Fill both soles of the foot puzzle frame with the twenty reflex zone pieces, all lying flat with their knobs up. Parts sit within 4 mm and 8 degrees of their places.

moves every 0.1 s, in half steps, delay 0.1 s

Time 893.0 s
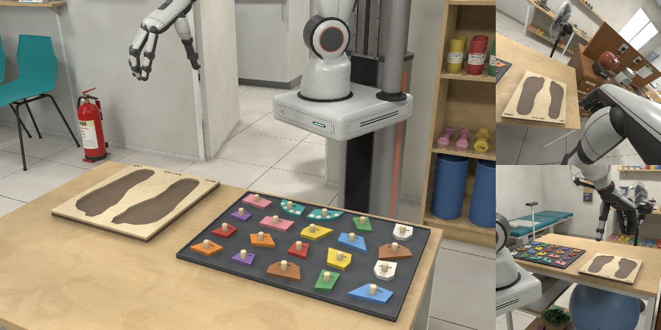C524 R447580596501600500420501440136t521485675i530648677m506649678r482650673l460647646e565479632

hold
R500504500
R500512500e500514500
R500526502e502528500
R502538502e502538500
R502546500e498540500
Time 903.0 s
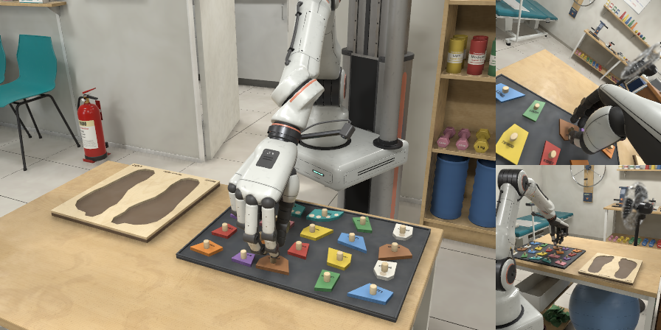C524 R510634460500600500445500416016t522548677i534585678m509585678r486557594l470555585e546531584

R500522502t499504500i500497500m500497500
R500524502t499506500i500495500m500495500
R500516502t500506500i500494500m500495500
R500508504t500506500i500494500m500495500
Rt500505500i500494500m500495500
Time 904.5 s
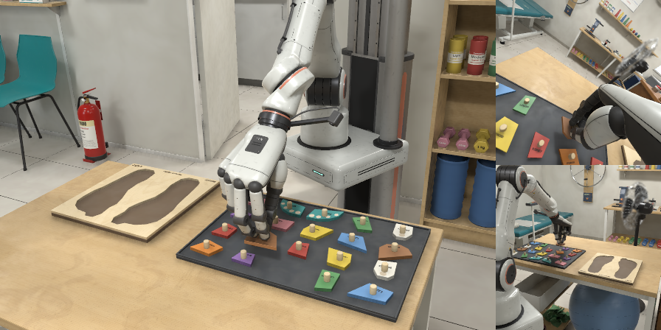C524 R503629469499600500442499418001t521555677i534576679m509578678r486558588l470557580e545526591

R434498590502508500500
R434498590502508500500
R434498588502508500500
R432498590502508500500
R432498590502508500500
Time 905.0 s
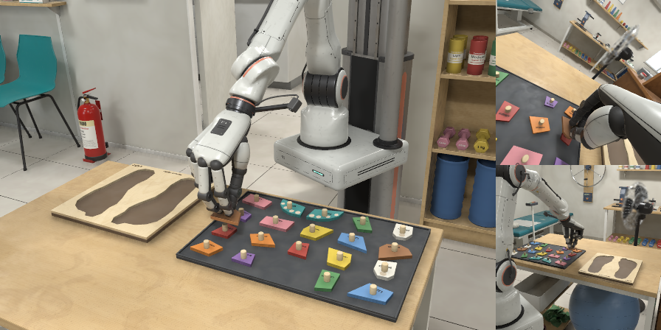C524 R485629492500600499436499423001t521555677i534576679m509578678r486558588l470557579e544521605

R434498590502508500500
R432498588502508502500
R432498588502508502500
R432498590502508500500
R432498590502508500500
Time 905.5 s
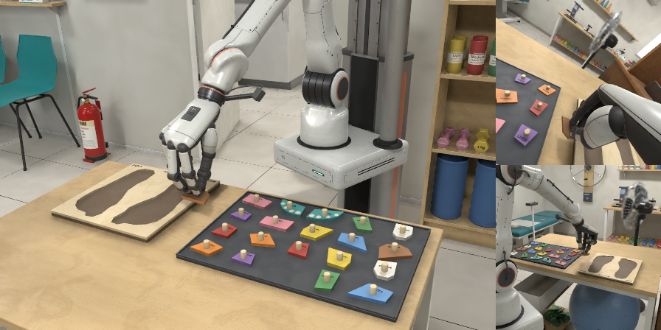C524 R467629516500600499431499428001t521555677i534576679m509578678r486558588l470557579e544518616

R434500588502508502500
R434498588502508502500
R434498590502508500500
R432498592502508500500
R432500590502508502500
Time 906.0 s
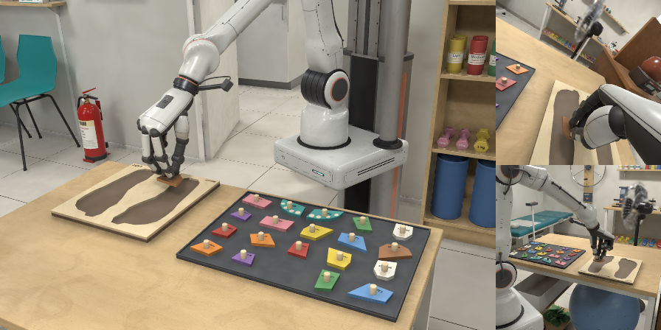C524 R449629540500600499426500433001t521555677i534576679m509578678r486558588l470557579e544518621

R434500588502508502500
R440502580502508502500
R446506572502508502500
R458516558
R470522544502504500500
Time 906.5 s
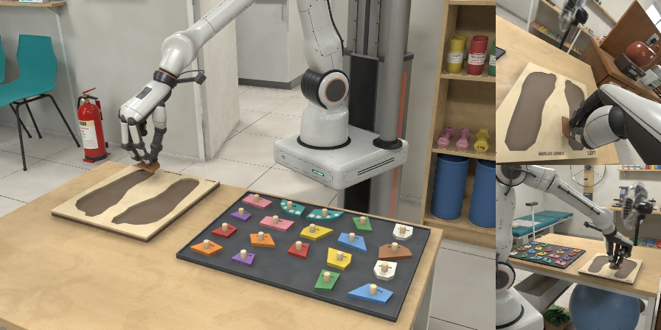C524 R432630562500600499421499438001t521555677i534576679m509578678r486558588l470557579e539518623

R482524526
R492522512
R498514504
hold
hold
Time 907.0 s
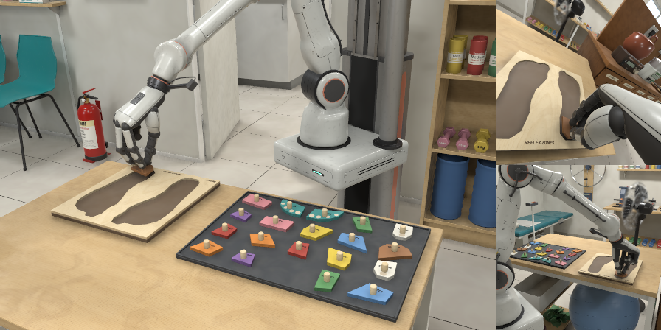C524 R427635569500600500420500440001t521555677i534576679m509578678r486558588l470557579e534519623

hold
hold
R502498500
hold
R502498498
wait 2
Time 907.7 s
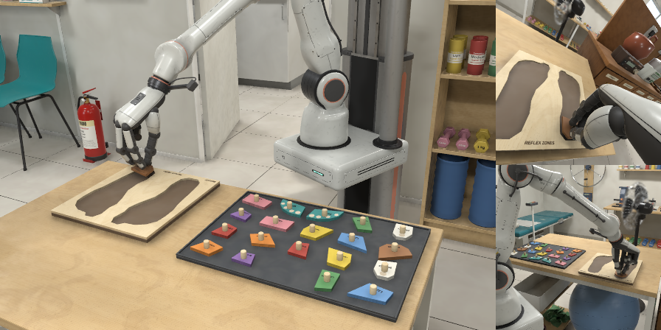C524 R427635569500600500420500440001t521555677i534576679m509578678r486558588l470557579e534519623

hold
R504502502496500502500
R504506504
R502508504496500502500
R502510502
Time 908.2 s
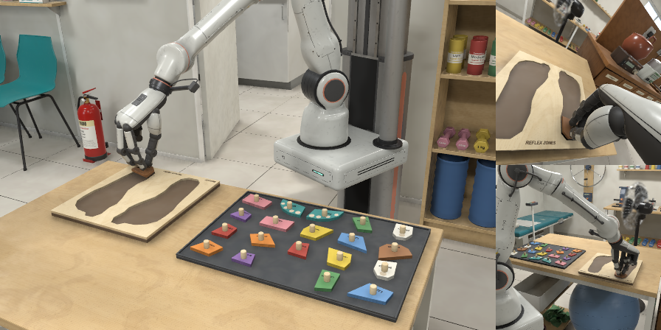C524 R427636569499600498420498440001t521555677i534576679m509578678r486558588l470557579e535519623

R502510504
R502508504
hold
hold
hold
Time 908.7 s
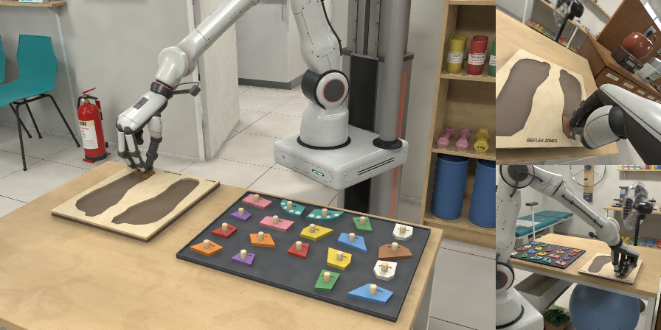C524 R427639569499600497420497440001t521555677i534576679m509578678r486558588l470557579e534520623

Rt501502499i500499499m500498499
Rt500501500i500500501m500499500
Rt500499500i500501500m500501500
Rt500498500i500502500m500502500
Rt500498500i500502499m500503500
Rt500497500i500503500m500503500
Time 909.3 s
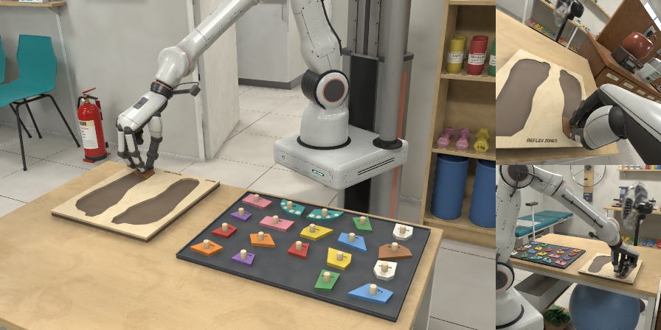C524 R427639569499600497420497440005t521553677i534578679m509580678r486558588l470557579e534520623

Rt500496500i499506500m500505500r500500502l500499502
Ri499505500m500503500r500500503
Ri500502500m500501500l500499503
Rr499500503l500500503
R500492500i500499499r499500503
R500482500l501500502
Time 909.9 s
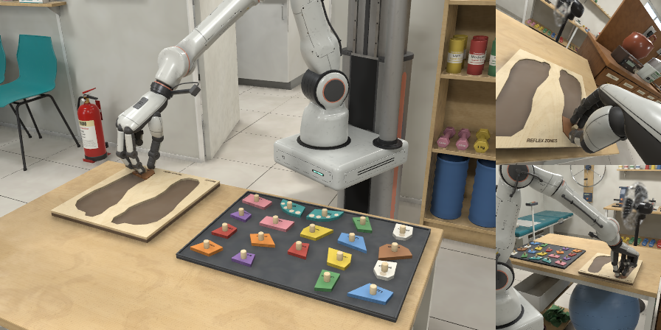C524 R427639569499600497420497440013t521549677i534584679m509584678r486557591l469556583e534520623

R508470496t500499500i500502500m500501500
R522460490r500500501
R542462476502498500500
R564472462502496500500
R580486452
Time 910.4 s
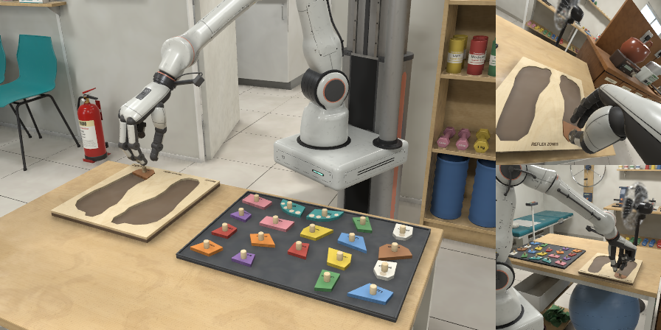C524 R432631566498600498421497439015t521548677i534585678m509585678r486557594l470556585e540518625

R588494448500496498500
R592498446500494498500
R592498444
R592498444500496498500
R592500444500496498500
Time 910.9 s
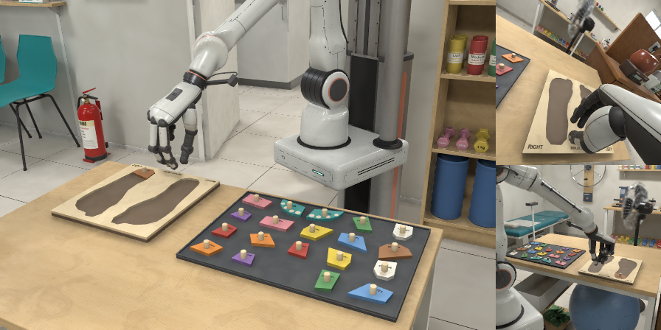C524 R455629552498600499423498437015t521548677i534585678m509585678r486557594l470556585e554516629

R592500446500496496500
R594500444500496496500
R592498444500496496500
R592500446500496496500
R588502446500496496500
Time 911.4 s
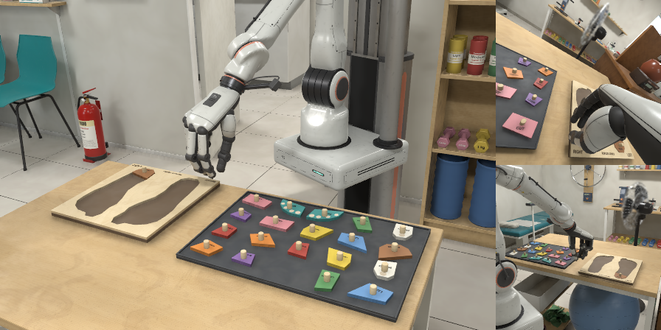C524 R480629537498600500425498434015t521548677i534585678m509585678r486557594l470556585e559516634

R580504452500496496500
R568506460
R556510466498496498500
R540514476
R524518488
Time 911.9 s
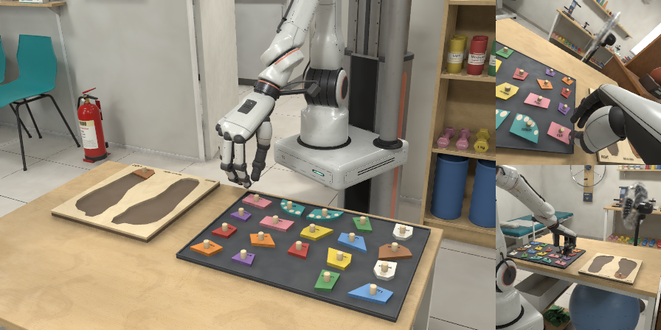C524 R500630525498600500427499432015t521548677i534585678m509585678r486557594l470556585e558516634

R510516496500500496500
hold
R500500500
hold
hold
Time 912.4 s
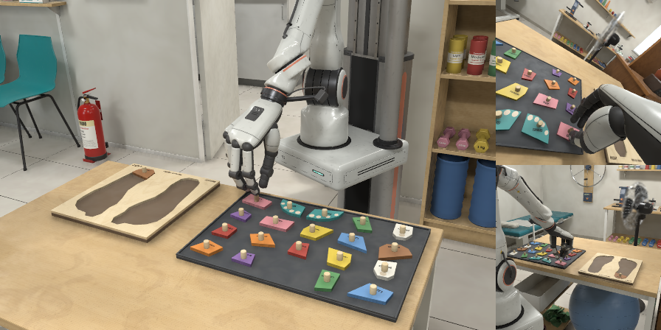C524 R503633523500600500427500431015t521548677i534585678m509585678r486557594l470556585e557516631

hold
hold
R498500504
hold
R498498502
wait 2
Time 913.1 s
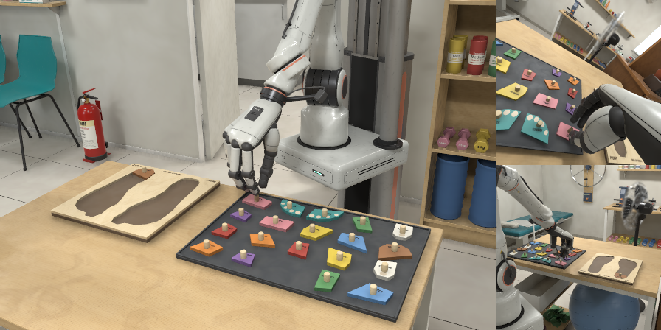C524 R503633523500600500427500431015t521548677i534585678m509585678r486557594l470556585e557516631

R500516502
R500530502t500505500i500496500m500496500
R500530502t500507500i500494500m500494500
R500520502i500494500m500494500
R500510502t500506499i500493499m500494499
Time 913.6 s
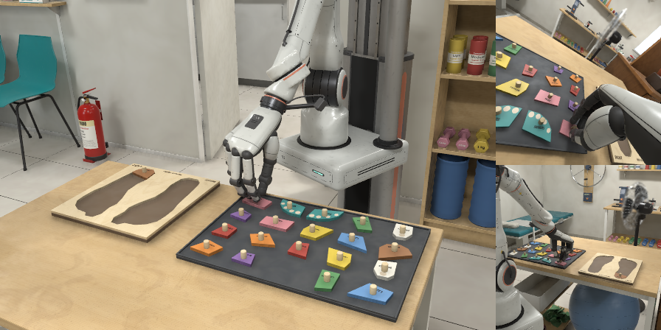C524 R503639523500600500427500431006t521553677i534580679m509580678r486557594l470556585e556516629

Rt500501499i500493499m500499499
Rt500504498i499498499m499498499r500500499l500500499
R500498502t501505498r500500497l500500497
R498488502r500500496l501500496
R496474502m500498499r500500496l501501497
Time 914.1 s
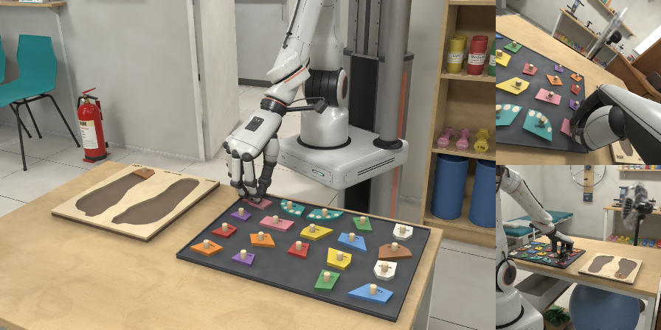C524 R503639523500600500427500431002t521555676i534578678m508578678r486557592l469556583e556516628

R486462508
R470456516r500501498l500501498
R444462526
R422474536
R406486542500502500500
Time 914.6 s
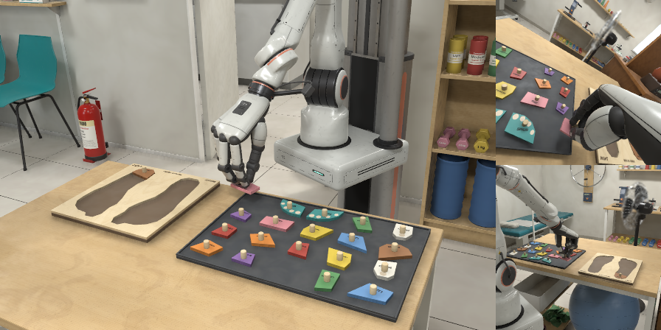C524 R494630527500600500427500431001t522555676i533578678m509578678r486558588l469557579e558516633

R400494546
R400498546
R400500548
R400500548
R398500548502502504500
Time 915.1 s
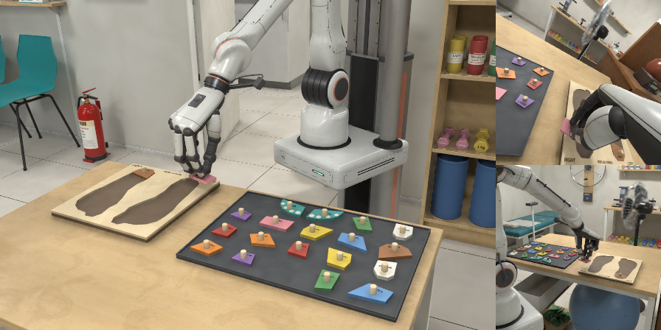C524 R467629539501600500427501432001t522555676i533578678m509578678r486558588l469557579e555516629

R400500546
R400500548
R400500548500502502500
R404500546
R410502542
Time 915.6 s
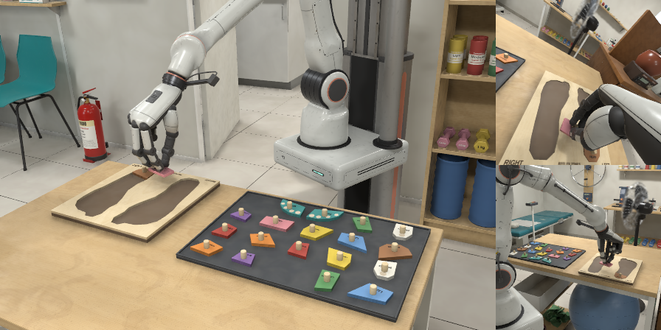C524 R440629551501600500426500433001t522555676i533578678m509578678r486558588l469557579e542518622

R422508538
R440518530
R456524522
R474526512
R490522506
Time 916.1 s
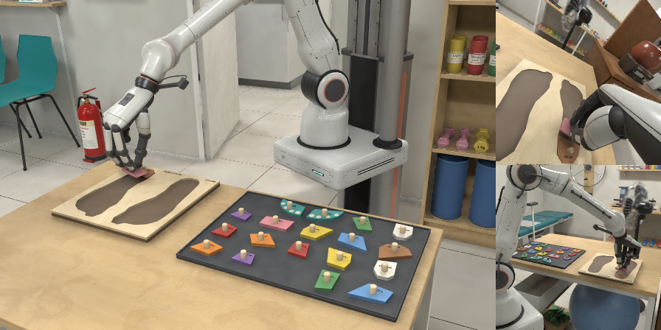C524 R422634559501600500426500433001t522555676i533578678m509578678r486558588l469557579e529522620

R500510502
hold
R502498500500502502500
hold
hold
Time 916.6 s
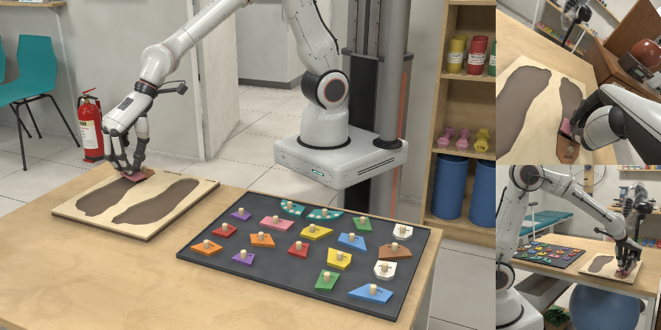C524 R421636560500600500426500433001t522555676i533578678m509578678r486558588l469557579e527522619

hold
hold
R504498500
hold
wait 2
R500500502500488498500
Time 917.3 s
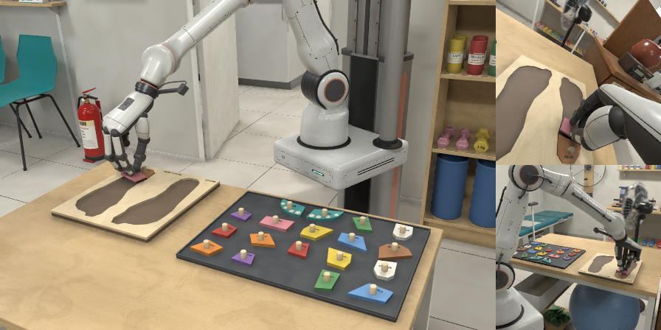C524 R421636559500600500425500433001t522555676i533578678m509578678r486558588l469557579e527522619

R500502504498480496500
R500508504498486496500
R500510502
R502508502
R502506502
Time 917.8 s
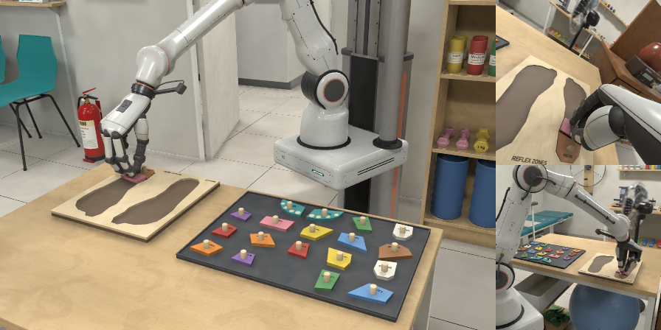C524 R421638560502600499432501426001t522555676i533578678m509578678r486558588l469557579e524523619

R502502502
hold
hold
hold
Rt500501500i500500499m500500499r500500501l501499501
Rt500497500i500503500m500503500r500500503l501499503
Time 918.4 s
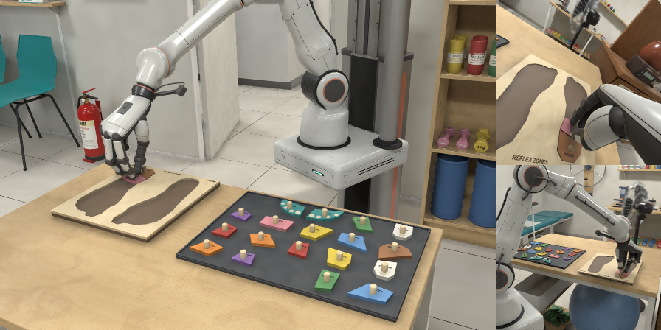C524 R421639560502600499432501427001t522555676i533578678m509578678r486558588l469557579e523524619

Rt500495500i500505500m500505500r500498504l501498504
Rt500494500m500505500r500499504l500500503
Rt500497500r500500503l500500503
R502496500
R502486500
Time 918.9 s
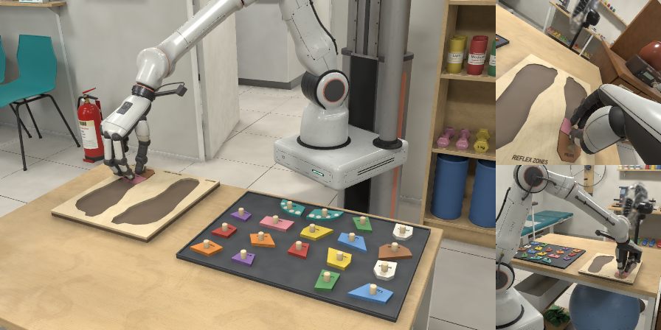C524 R421639560502600499432501427013t521549676i534583678m509583677r486557593l470556584e523524619

R504476500t500498500i500502500m500502500
R512464490
R524458476500498500500
R544464456500496500500
R562480440500496500500
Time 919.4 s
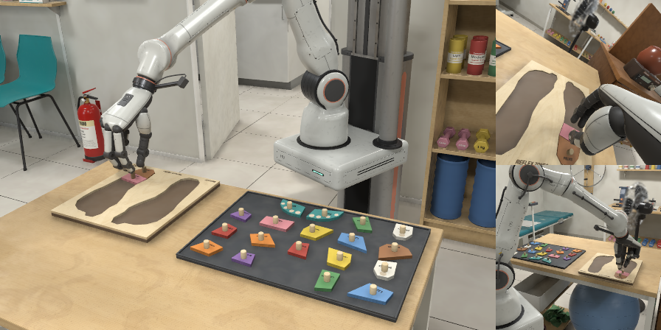C524 R424632557502600499433500426016t521548676i534585678m509585677r486557594l470555585e528522620

R572490428500496500500
R576496424500496500500
R578498424500496500500
R578498422500496500500
R578498422498496500500
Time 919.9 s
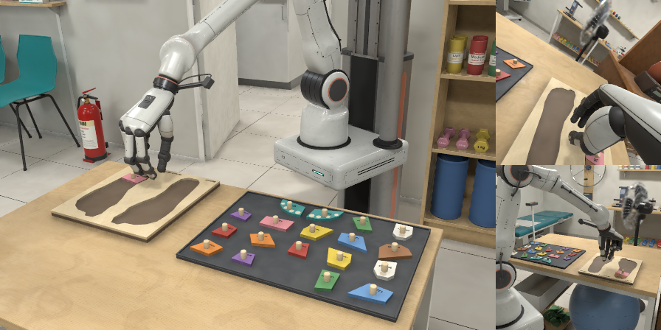C524 R442629538501600500435501424016t521548676i534585678m509585677r486557594l470555585e537519618

R576498424498496500500
R576498424498496500500
R578498422498494498500
R576498424
R576498424498496500500
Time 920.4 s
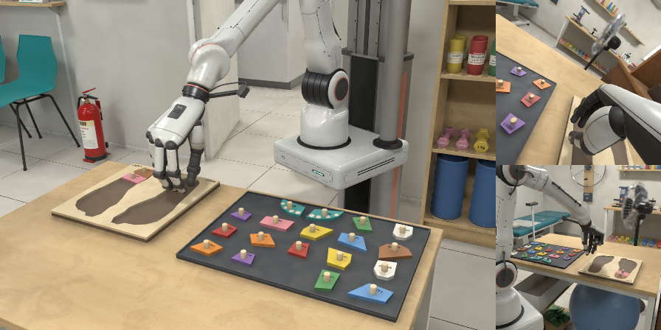C524 R463629517501600500438500421016t521548676i534585678m509586677r486557594l470555585e542519614

R576498424498496500500
R578498424498496498500
R576498424498496498500
R576498424498496500500
R578498424498496500500
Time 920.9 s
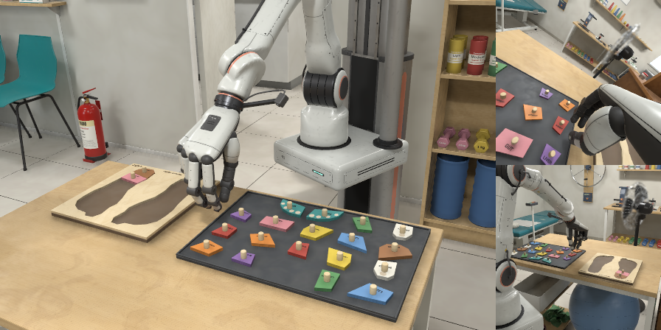C524 R484629495500600500441500419016t521548676i534585678m509586677r486557594l470555585e544520607

R578498426498496500500
R576498426498494500500
R576498424
R574498426500496498500
R576498426498496498500
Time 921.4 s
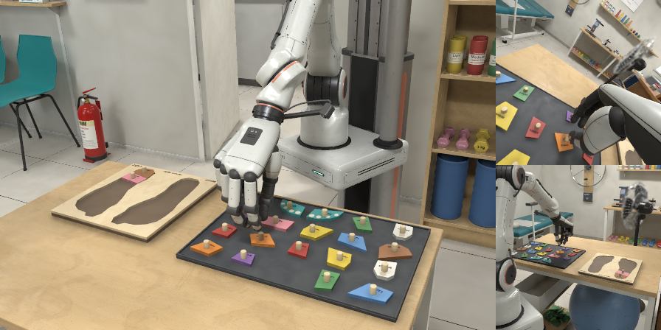C524 R504629474500600500444500417016t521548676i534585678m509586677r486557594l470555585e546524595

R576498426498496500500
R574498426498494500500
R568500430
R560502440498496500500
R550508452
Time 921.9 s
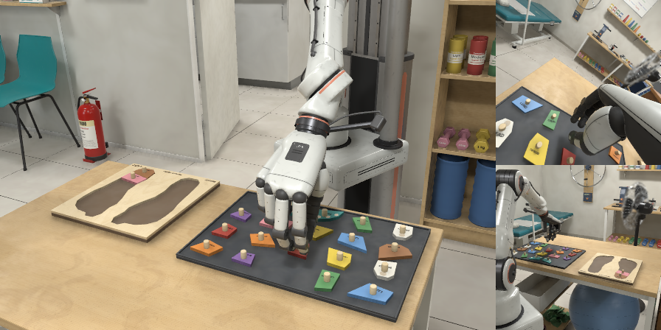C524 R525630453500600501447501415016t521548676i534585678m509586677r486557594l470555585e551532581

R540512464498498500500
R524516478
R510516490
R502510498
hold
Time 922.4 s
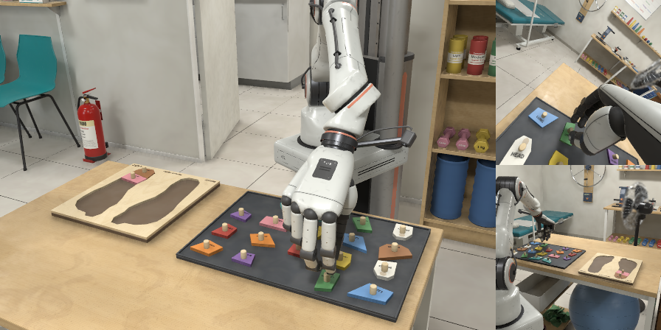C524 R534634444499600501448500414016t521548676i534585678m509586677r486557594l470555585e553538573

hold
hold
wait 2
R498496504
hold
hold
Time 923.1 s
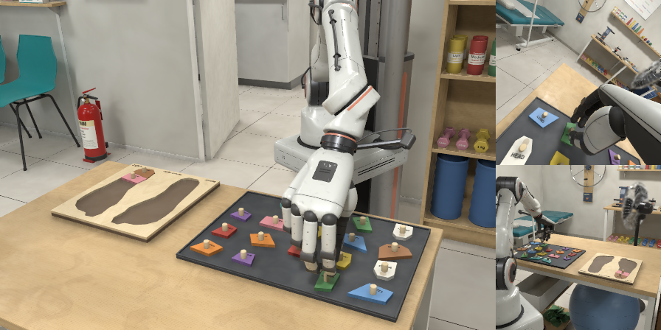C524 R534634444500600500448500414016t521548676i534585678m509586677r486557594l470555585e553538573

hold
R500512502
R500524502t500502500i500498500m500498500
R500526502t500504500i500495500m500496500
R502518502
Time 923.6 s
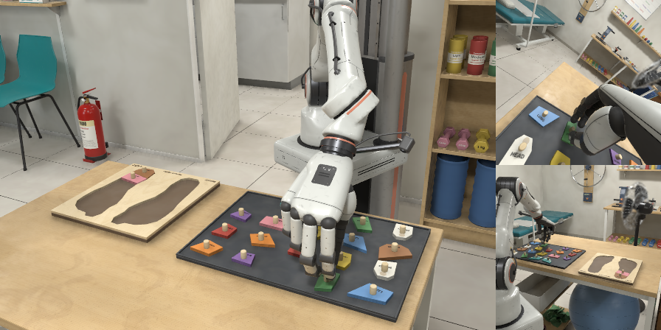C524 R533637444500600500448500414016t521548676i534585678m509585677r486557594l470555585e553538572

R502508504t500504500i500495500m500496500
Rt500503500i500495500m500496500
R500496502t500503500i500495500m500496500
R500496502t500503500i500495500m500496500
R500486502t500499500i500499500m501500500
